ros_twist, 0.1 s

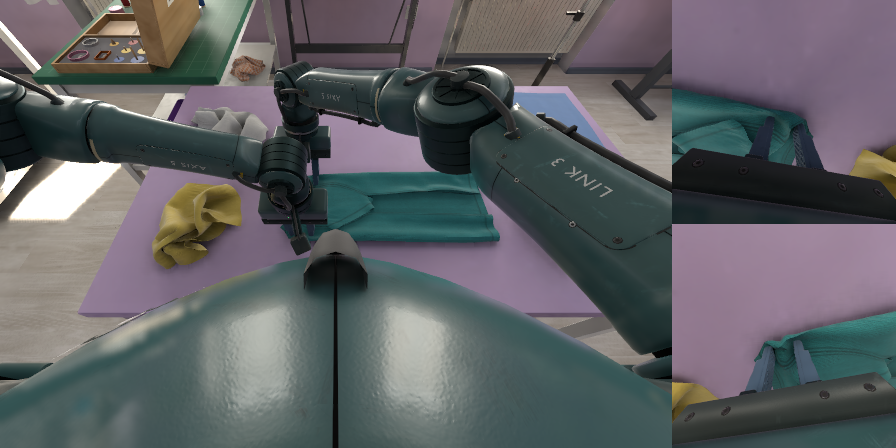R 526 65 837, -13 -1 -99, 0 -100 1, 27. L 390 69 837, 14 0 -99, 1 100 0, 28. Base. Head 0 57. Camera 98 0 1310, 54 0 -84, 0 -100 0

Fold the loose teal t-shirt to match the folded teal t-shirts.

right_twist: {linear: {x: 0.004, y: -0.013, z: 0.000}, angular: {x: 0.01, y: 0.02, z: 0.00}}
right_gripper: {position: 0.025}
left_twist: {linear: {x: 0.001, y: -0.014, z: 0.000}, angular: {x: 0.01, y: 0.04, z: 0.00}}
left_gripper: {position: 0.025}
cmd_vel: {linear: {x: 0.000, y: 0.000}, angular: {z: 0.00}}
head: {pan: 0.00, tilt: 0.00}
